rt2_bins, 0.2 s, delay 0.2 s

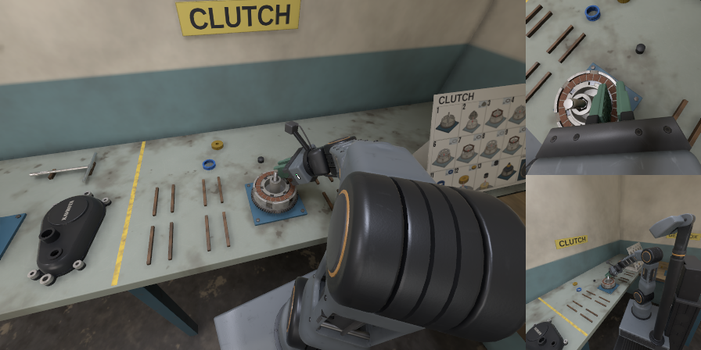R 402 -92 87, 65 41 -64, 57 -82 7, 13. Base. Head -23 46. Camera 14 135 521, 64 -28 -72, -39 -92 0

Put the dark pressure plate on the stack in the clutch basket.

0 128 128 132 128 128 128 192 128 128 128 128 128
